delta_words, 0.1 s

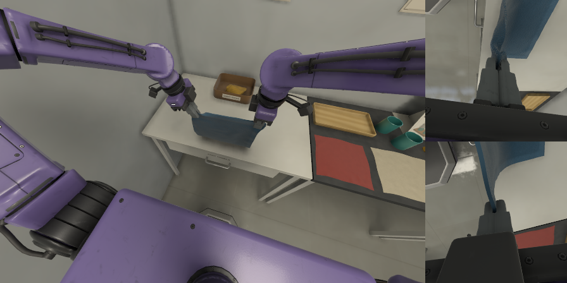R 156 378 306, 5 99 13, 30 -14 94, 3. L -66 400 374, 37 93 3, 29 -15 95, 5. Base. Head 17 58. Camera 1474, 0 85 53, 100 0 0

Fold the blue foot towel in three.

R right 2 down 2 near 2 tipaway 0 close 2 L left 2 tipleft 1 close 5 B500500500 E499500
